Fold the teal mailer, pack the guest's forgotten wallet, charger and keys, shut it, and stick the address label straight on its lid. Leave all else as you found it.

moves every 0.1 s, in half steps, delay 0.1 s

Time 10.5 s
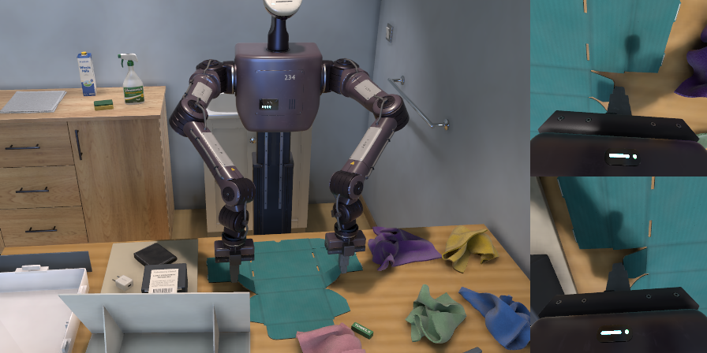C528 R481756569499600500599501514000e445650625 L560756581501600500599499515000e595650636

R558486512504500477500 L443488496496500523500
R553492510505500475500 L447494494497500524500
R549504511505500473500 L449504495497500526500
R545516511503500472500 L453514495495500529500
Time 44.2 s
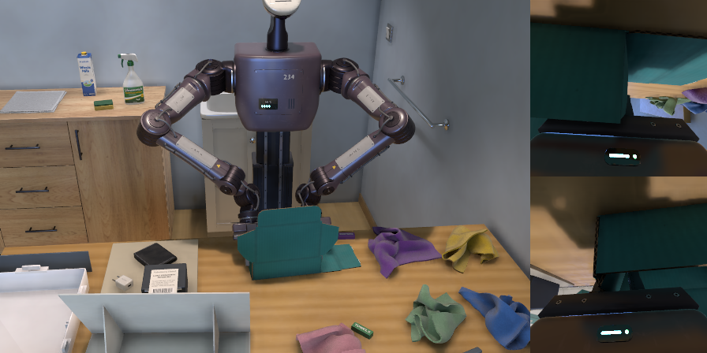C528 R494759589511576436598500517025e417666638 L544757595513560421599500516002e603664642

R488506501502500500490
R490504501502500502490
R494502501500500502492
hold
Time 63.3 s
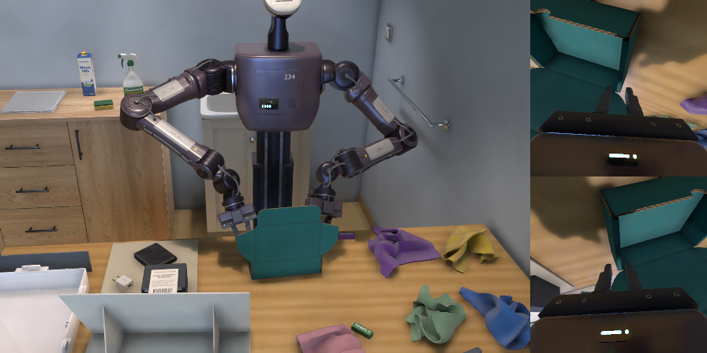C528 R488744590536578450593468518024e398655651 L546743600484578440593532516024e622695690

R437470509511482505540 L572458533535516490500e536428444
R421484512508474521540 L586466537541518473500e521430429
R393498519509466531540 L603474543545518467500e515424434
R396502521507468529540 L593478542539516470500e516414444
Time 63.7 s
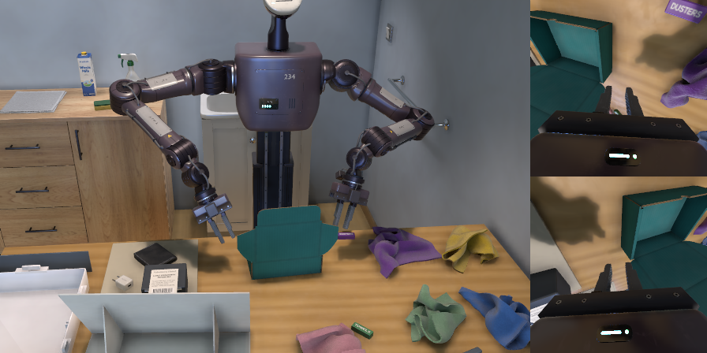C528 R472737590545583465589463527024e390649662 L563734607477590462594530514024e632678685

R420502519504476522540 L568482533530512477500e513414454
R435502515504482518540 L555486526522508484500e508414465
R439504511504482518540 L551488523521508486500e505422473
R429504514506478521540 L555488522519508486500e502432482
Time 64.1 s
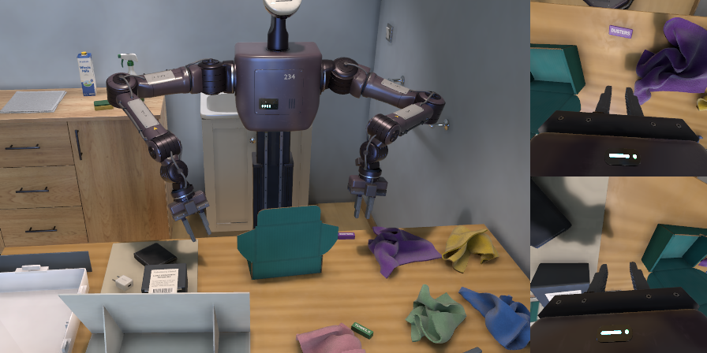C528 R453737594535591477587478543047e387646667 L579730615491599487599510510024e635659677

R401504517507470529540 L559486522515506488500e503440494
R380506521508464535540 L550488521509504493500e507458507
R376516523508464535533 L526492515e504480504
R395528519507470529500 L507498507502500498500e497494494
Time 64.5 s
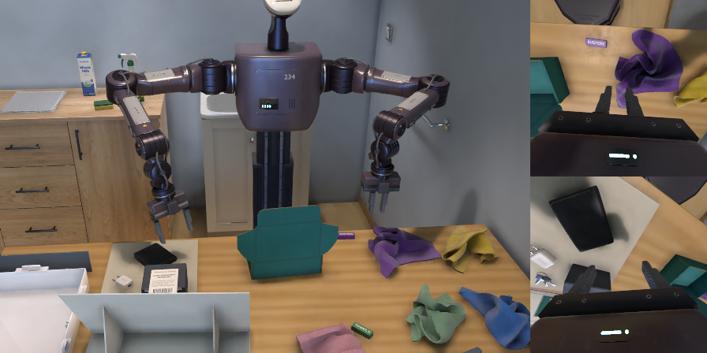C528 R432738597519597488579492561091e387643668 L591727619499600498600501506024e637646677

R437546511504484518500 Le495502490
R472548503 L500500498
R492526501
R500504502500500500500
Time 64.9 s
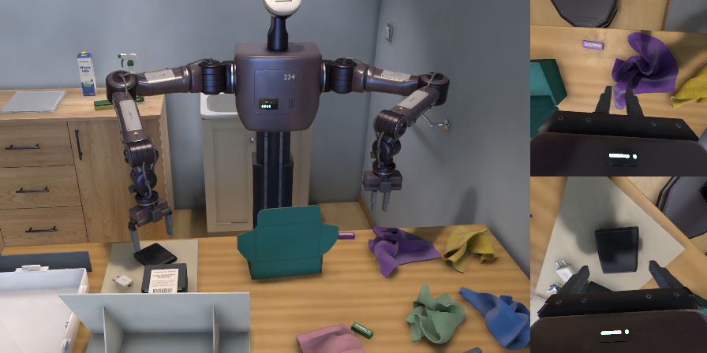C528 R416747600507600493570500572110e387645667 L592727620500600499600500506024e637646676

R502498504
hold
hold
hold
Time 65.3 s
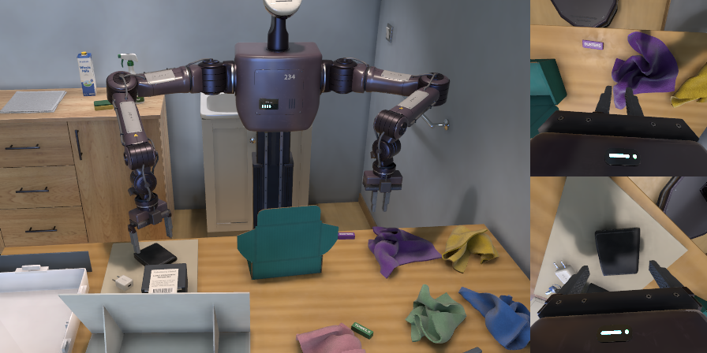C528 R416747600507600493570500572110e387645667 L592727620500600499600500506024e637646676

R500498504 L502500502
hold
hold
hold
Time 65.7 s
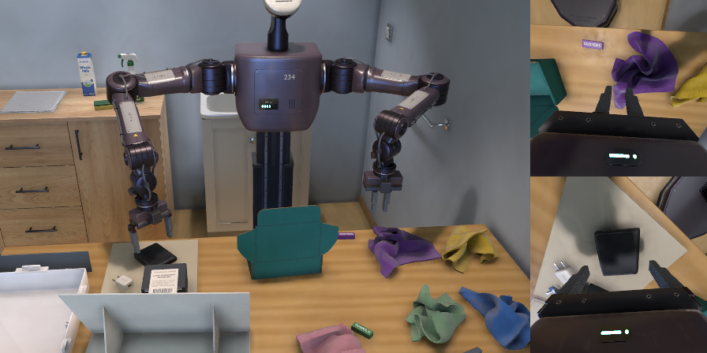C528 R416747600507600493570500572110e387645667 L592727620500600499600500506024e637646677

hold
R500516502
R498536502
R498548502
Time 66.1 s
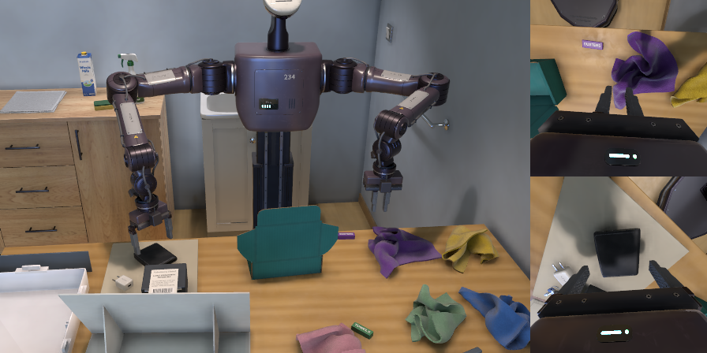C528 R416750600507600493570500572110e388645667 L592727620500600499600500506024e637646677

R500552502
R500544504
R500532504
R500516502
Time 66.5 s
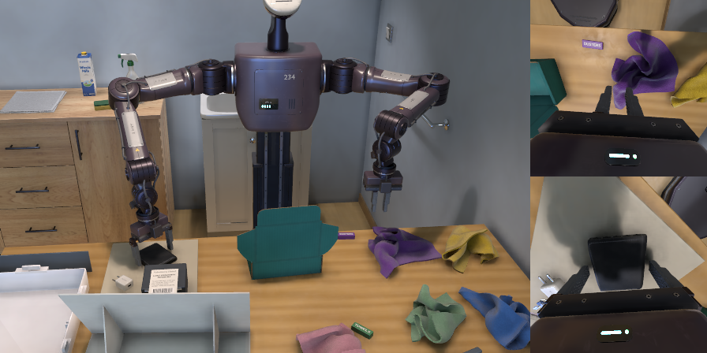C528 R416761600507600493570500572110e389648663 L592727620500600499600500506024e637646677

hold
hold
R502498502500500500460
R500498502500500500460
R500498502500500500460
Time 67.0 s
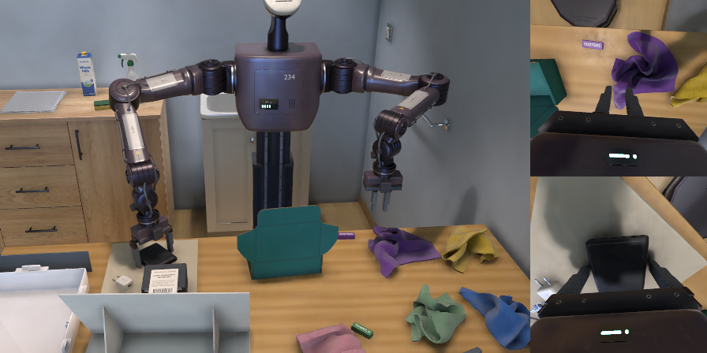C528 R416762600507600493570500572110e390649662 L592727620500600499600500506024e637646677

hold
R500498502500500500460
R500498502500500500460
R500498504500500500490
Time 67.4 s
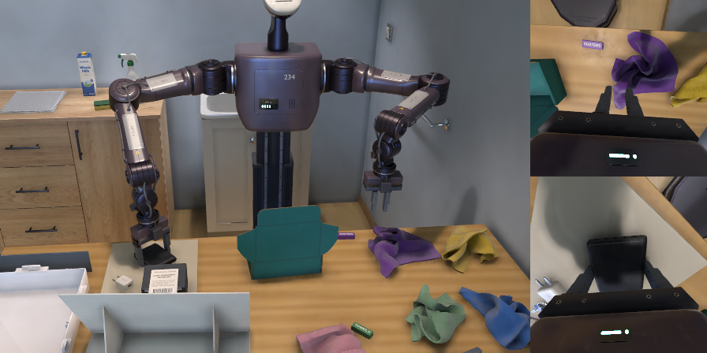C528 R416762600507600493570500572087e390649662 L592727620500600499600500506024e637646677

R502498504500500500490
R502498502500500500490
R500498502500500500490
hold
hold
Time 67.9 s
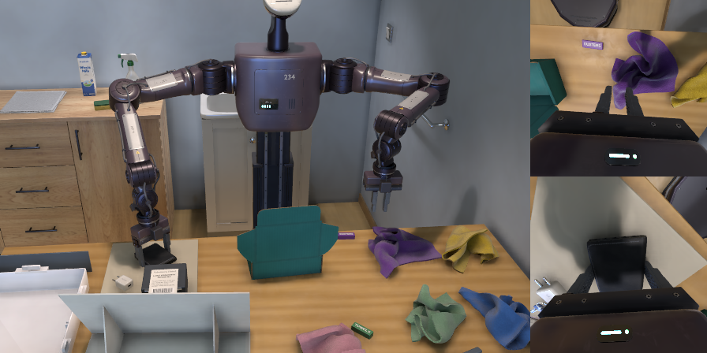C528 R416762600507600493570500572087e390649662 L592727620500600499600500506024e637646677

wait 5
R500476502
R500450502
R504422502e490472517
R513408505500502500500
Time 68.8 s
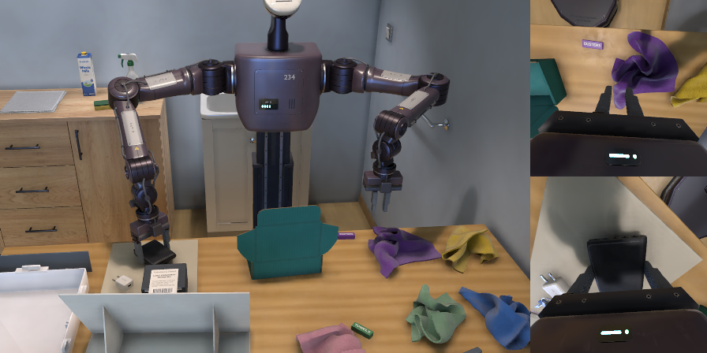C528 R416757600507600493570500572087e389648664 L592727620500600499600500506024e637646677

R543412504500512500500
R577430502500520502500 L502500502
R602460499502524502500
R617488502502526500500e537492436
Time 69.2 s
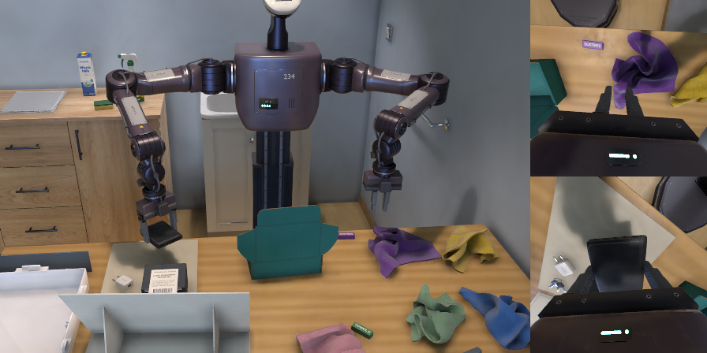C528 R425739600506600492576501566087e388643666 L592727620500600499600500506024e637646676

R619498501500526498500e545494431
R619498501500526498500e547500433
R617498504500526498500e557504430
R617496504500526500500e569504426
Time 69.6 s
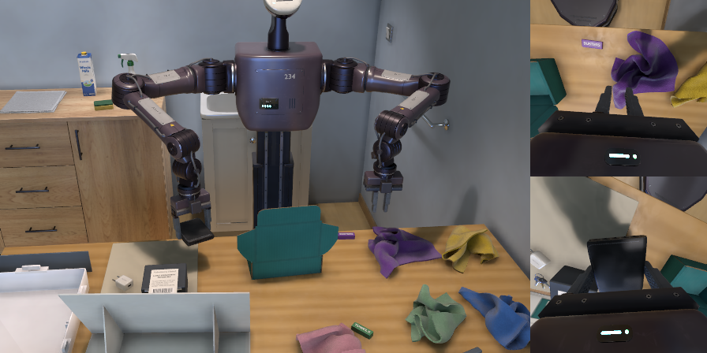C528 R451737600504600492587500549087e397642652 L592727619500600499600500506024e637646676

R617496504500526500500e579506427
R619500501500526498500e587508432
R619500501500526498500
R615498502498524500500
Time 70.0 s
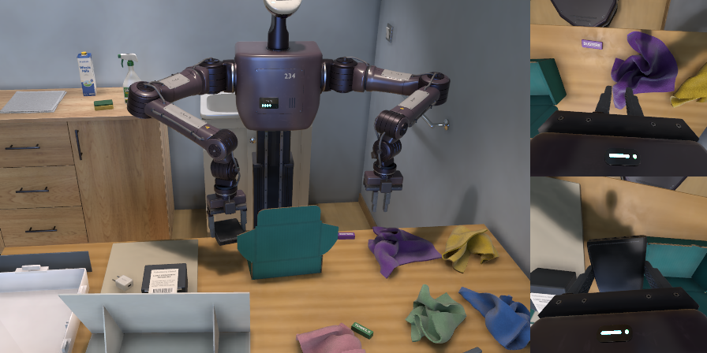C528 R477737600503600491595500531087e413643637 L592727620500600499600500506024e637645676

R611498502498516500500
R603502503500508498500e593510466
R577516504e574510478
R546524501
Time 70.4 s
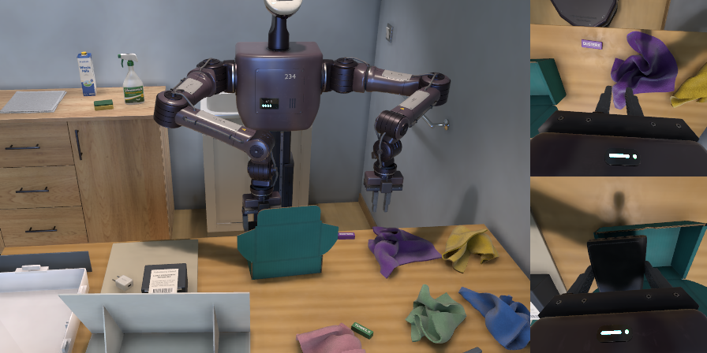C528 R503738600502600491598500518087e435646627 L592727620500600499600500506024e637646677

R518516502
hold
hold
hold
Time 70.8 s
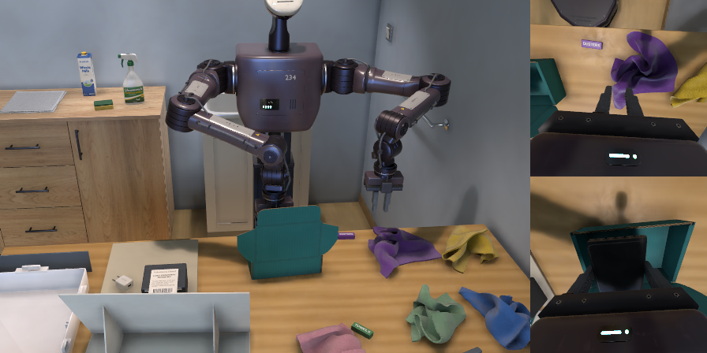C528 R509742600502600491598500518087e441648625 L592727620500600499600500506024e637646677

hold
hold
R498498500 L498498502
hold
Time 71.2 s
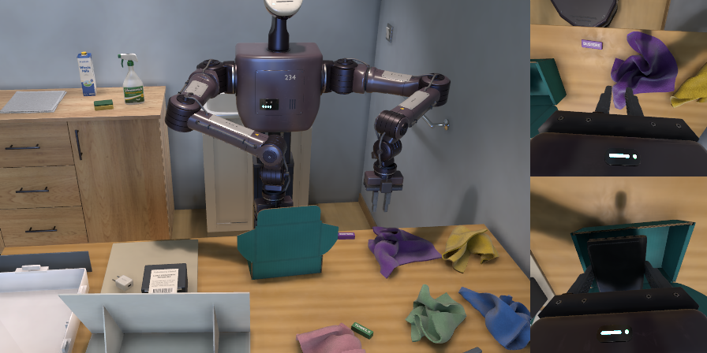C528 R509741600502600491598500518087e441648625 L592727620500600499600500506024e637646677

R496498500
hold
hold
hold
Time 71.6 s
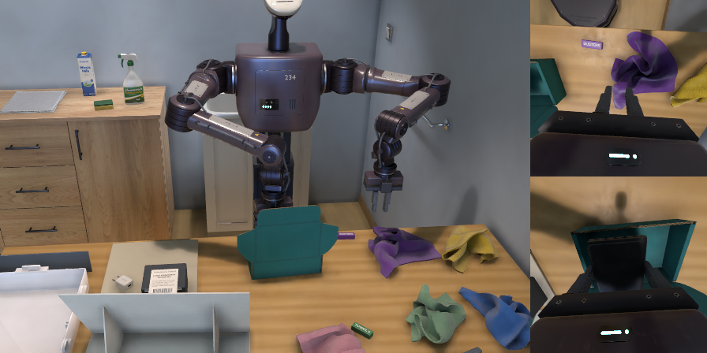C528 R509741600502600491598500518087e441648625 L592727620500600499600500506024e637646677

R500522496
R499550490
R497572494
R498578498
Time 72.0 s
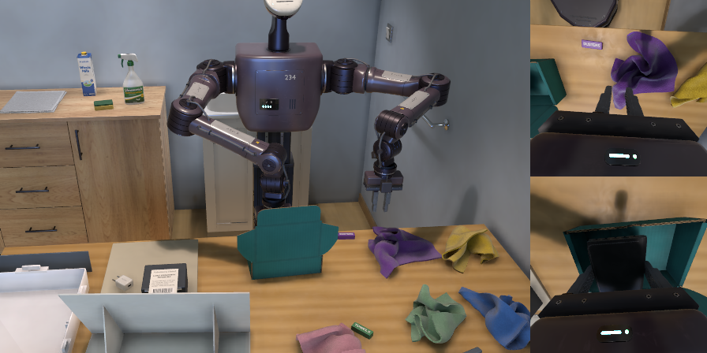C528 R509749598502600491598500518087e442651625 L592727620500600499600500506024e637646677

R498568502e522534502
R498550504500500500513
R496524502
hold
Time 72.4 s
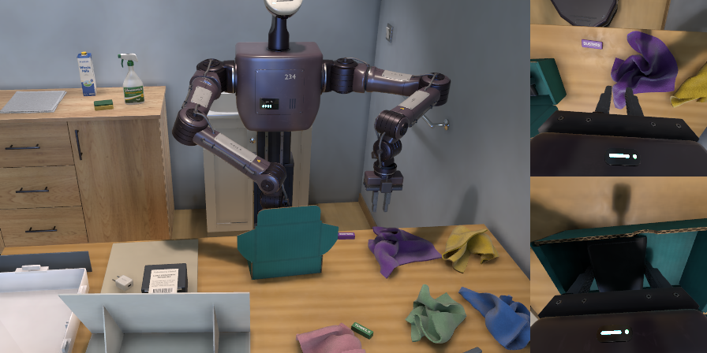C528 R509763598502600492598500518087e446658626 L592727620500600499600500506024e637646677

hold
R498498502
hold
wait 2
R498462502
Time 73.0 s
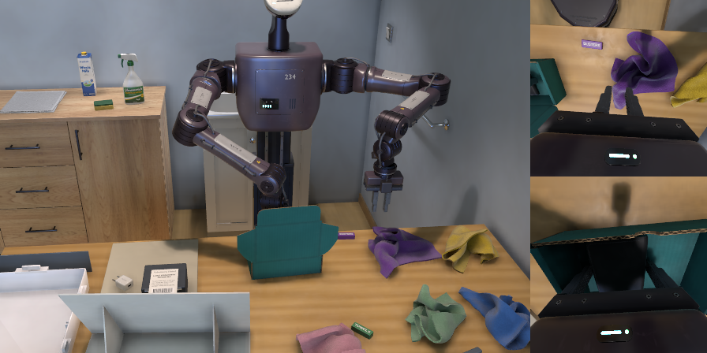C528 R509763598502600491598500518100e446659626 L592727620500600499600500506024e637646677

R496424502
R486400501
R470394503e462442502
R434418501e439448511
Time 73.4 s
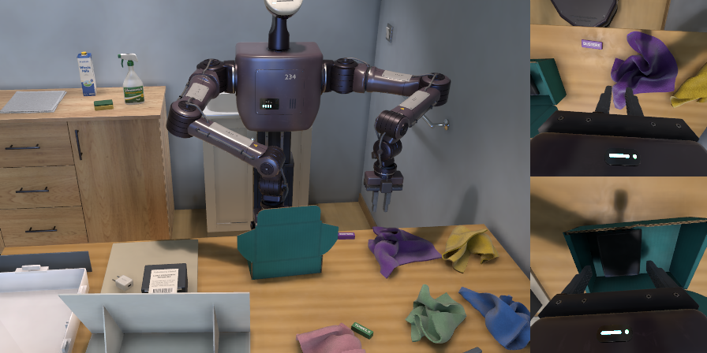C528 R507746598502600491598500518100e441652626 L592727620500600499600500506024e637646677

R396454501
R375482501500494500500
R371494500500488500500
R371500502500482502500e411488554
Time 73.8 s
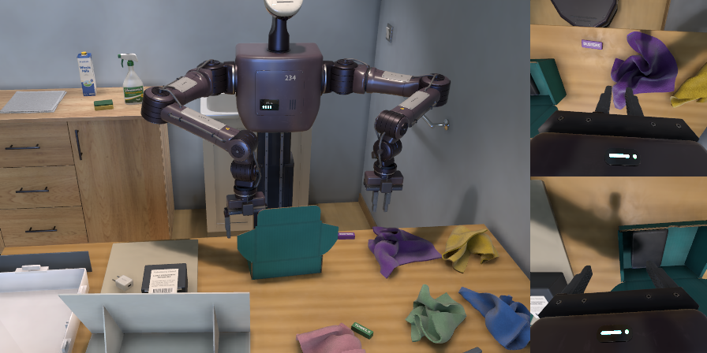C528 R485737598502600491598500522100e422644632 L592727620500600499600500506024e637646677

R375498501500478502462e420486559
R377498499500478500500e428490562
R373498501502476500500
R373496499500476500500
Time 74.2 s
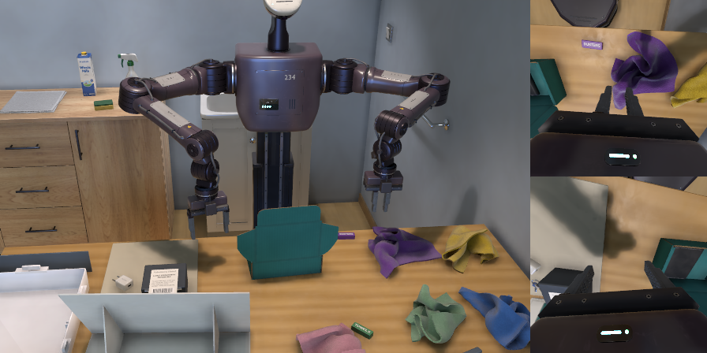C528 R457737598504600491593500537086e403642646 L592727620500600499600500506024e637646677

R373500501500476502500
R373500501500476502500
R375498499500478500500
R375498499500478500500e478498543
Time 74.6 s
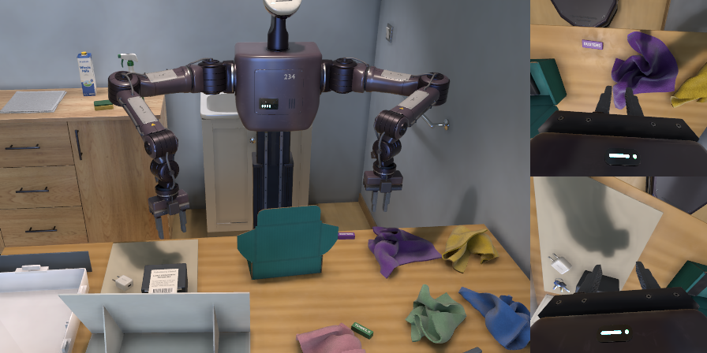C528 R428737597505600493585500553062e390642661 L592727620500600499600500506024e637646677

R375498501500476502500e481498534
R379496501498476502500e487500528
R388498502498478500500e496498515
R407498500500482500500
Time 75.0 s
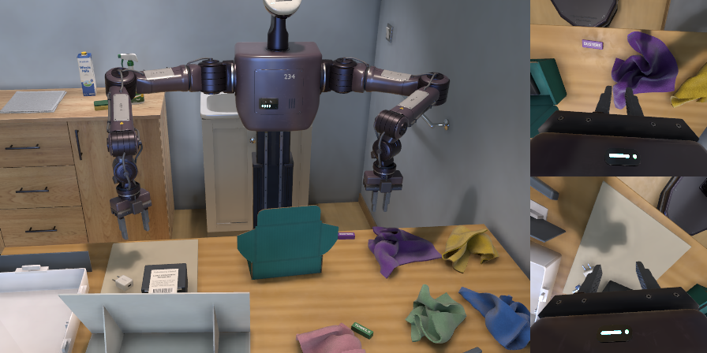C528 R401737597506600493574500567062e386643671 L592727620500600499600500506024e637646677

R432498501500486502500
R466498502
hold
hold
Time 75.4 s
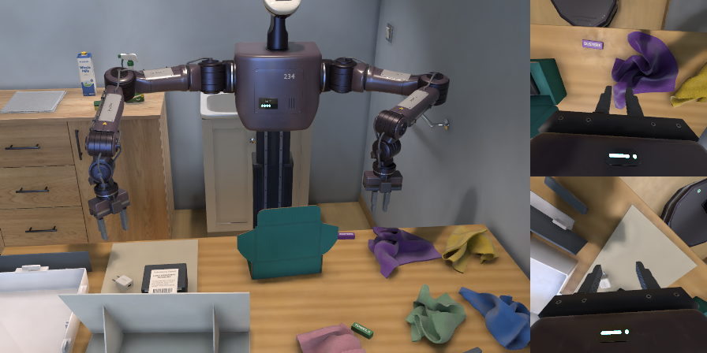C528 R388737597507600494568500573062e385642672 L592727620500600499600500506024e637645676

hold
hold
hold
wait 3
B501497504
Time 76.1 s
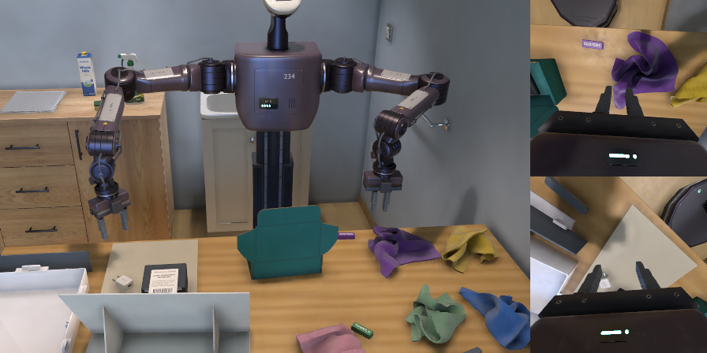C528 R388737597506600494568500573062e385642672 L592727620500600499600500506024e637645676

R502498504 B503488518
B505477537
B507469551
B508467554
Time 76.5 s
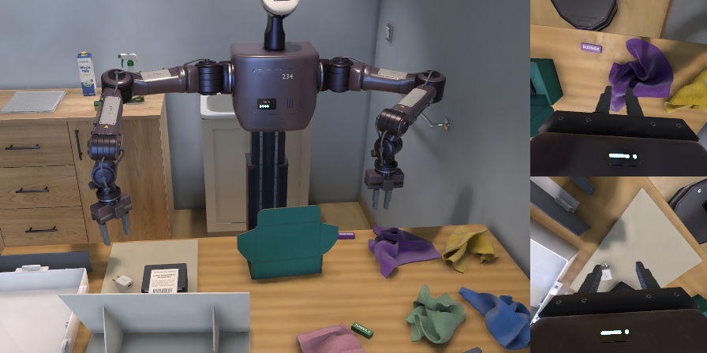C528 R393736586506600494562501578062e383642663 L594727625500600499599500513024e634645682

B508470549
B505479536
B502490517
hold
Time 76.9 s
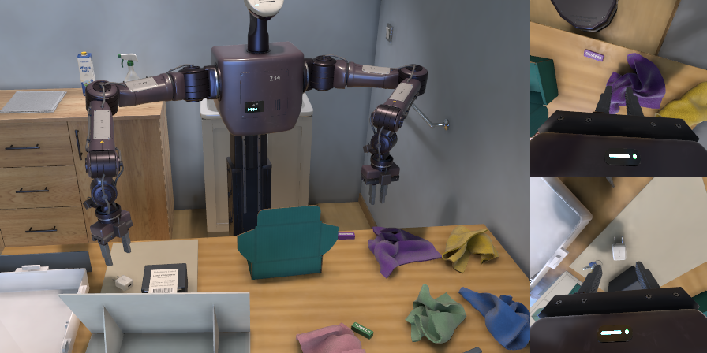C528 R398737567508600496551500586062e381642641 L592727632501600500596500526024e626645697

hold
R502496504
hold
hold
